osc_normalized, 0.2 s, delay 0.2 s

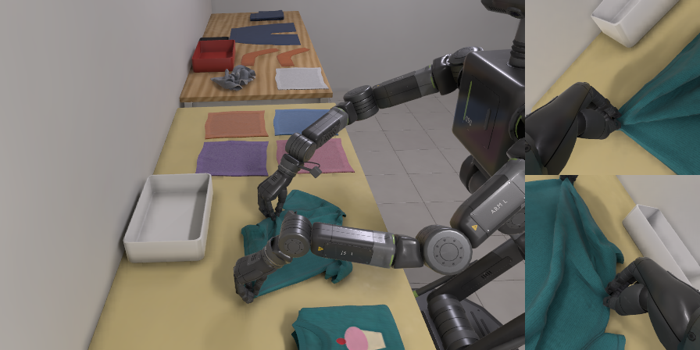R 599 -55 17, 1 0 -100, 86 50 0, 0, tips 15 37 126, 22 53 126, 4 52 126, -13 48 121, -28 49 109. L 665 248 21, 0 0 -100, -99 17 0, 0, tips 15 -40 125, 22 -53 127, 3 -48 125, -13 -47 122, -27 -49 109. Base. Camera 634 998 823, 0 -85 -53, -100 2 -3

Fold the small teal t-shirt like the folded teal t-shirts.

[0.000, 0.002, -0.002, 0.000, 0.000, 0.000, 1.00, 0.000, 0.000, 0.000, 0.000, 0.000, 0.000, 0.000, 0.000, 0.000, 0.000, 0.000, 0.000, 0.000, 0.000, 0.000, 0.000, 0.000, 0.000, 0.000, 0.000, 0.000, 1.00, 0.000, 0.000, 0.000, 0.000, 0.000, 0.000, 0.000, 0.000, 0.000, 0.000, 0.000, 0.000, 0.000, 0.000, 0.000, 0.000, 0.000, 0.000]
